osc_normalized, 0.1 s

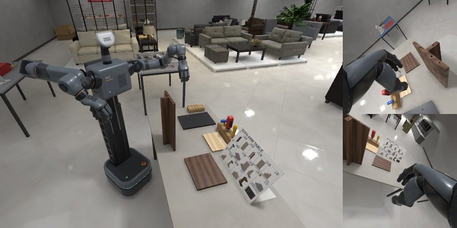R 498 -341 1286, 2 0 -100, 82 58 2, 45, tips 17 16 124, 26 78 124, 6 78 124, -15 78 121. L 489 338 1276, -1 0 -100, -82 57 0, 45, tips 17 -16 123, 26 -78 124, 6 -78 125, -15 -78 121. Base. Camera 1257 -669 1799, -55 63 -56, 76 65 -1

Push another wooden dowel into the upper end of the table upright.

[0.000, 0.000, 0.000, 0.000, 0.000, 0.000, 0.06, 0.000, 0.000, 0.000, 0.000, 0.000, 0.000, 0.000, 0.000, 0.000, 0.000, 0.000, 0.000, 0.000, 0.000, 0.000, 0.000, 0.000, 0.000, 0.05, 0.000, 0.000, 0.000, 0.000, 0.000, 0.000, 0.000, 0.000, 0.000, 0.000, 0.000, 0.000, -0.002, 0.000, 0.088]
